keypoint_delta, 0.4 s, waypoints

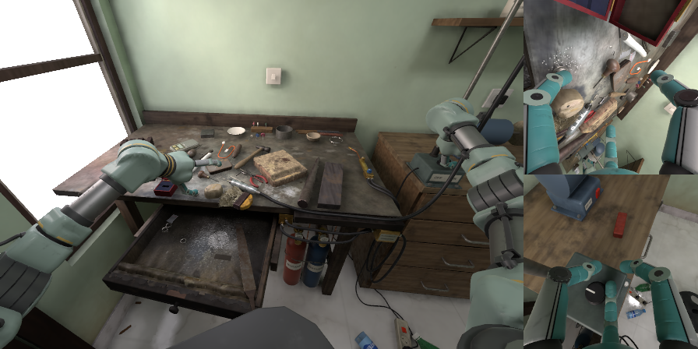R 660 365 597, 69 69 23, -6 36 -93, 31, tips 0 -24 146, 21 12 146, -20 12 146. L -204 392 562, 27 62 74, -71 -39 59, 124, tips 0 70 147, 60 -35 147, -61 -35 147. Base. Head -22 36. Camera 461, 0 59 81, 100 0 0

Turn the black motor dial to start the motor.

R485503509501498505501502497t500500500i500500500m500500500 L482502498564499505521502452t500500500i501499500m500500500 B500500499
